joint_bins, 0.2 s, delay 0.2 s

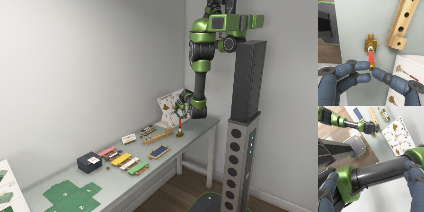R joints 17 81 134 -12 109 0, 246 -233 1629, 10 8 -99, 89 -45 5, 126, tips 0 -75 146, 12 74 147, -12 74 147. L joints -46 1 95 -28 -65 -129, 427 -74 978, 2 -7 -100, 100 -1 2, 2, tips 0 10 130, 12 -11 131, -12 -6 129. Torso joints 832. Base. Camera -557 1335 1723, 61 -71 -35, -76 -65 -3

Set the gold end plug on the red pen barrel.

128 128 128 128 128 128 255 128 128 128 128 128 128 128 128 128 128 128 128 128 128 128 5 128 130 128 128 125 130 128 128 128 128 128 128 128
